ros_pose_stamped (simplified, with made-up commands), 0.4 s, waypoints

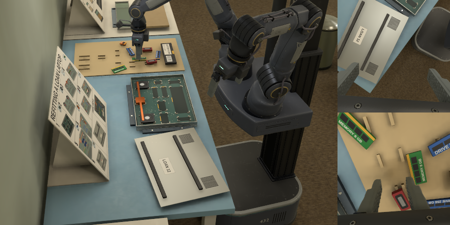R 469 -311 840, 0 0 -100, -35 -94 0, 38. L 359 412 1114, 11 -26 -96, -92 -39 0, 110. Base. Camera 866 1501 1907, -23 -76 -60, -96 28 1
right_pose: {position: {x: 0.4688, y: -0.3111, z: 0.8399}, orientation: {x: -0.984, y: 0.177, z: -0.002, w: 0.000}}
right_gripper: {position: 0.0384}
left_pose: {position: {x: 0.3587, y: 0.4116, z: 1.1138}, orientation: {x: 0.823, y: -0.549, z: 0.121, w: 0.079}}
left_gripper: {position: 0.1100}
base: {forward: 0.0000, left: 0.0000, turn_left: 0.000}

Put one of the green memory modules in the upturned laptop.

right_pose: {position: {x: 0.4586, y: -0.3568, z: 0.8413}, orientation: {x: -0.996, y: 0.087, z: -0.002, w: -0.004}}
left_pose: {position: {x: 0.3588, y: 0.4112, z: 1.1137}, orientation: {x: 0.824, y: -0.548, z: 0.121, w: 0.079}}
base: {forward: 0.0000, left: 0.0001, turn_left: 0.000}
